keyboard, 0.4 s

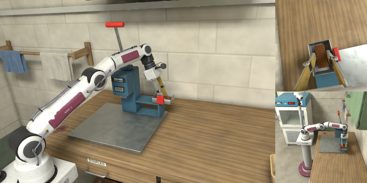R 103 574 1230, 35 93 -15, -44 2 -90, 40. Camera 699, -3 40 92, 100 8 0

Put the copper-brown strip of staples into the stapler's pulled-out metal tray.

> a1 r19 s2 i2 l1
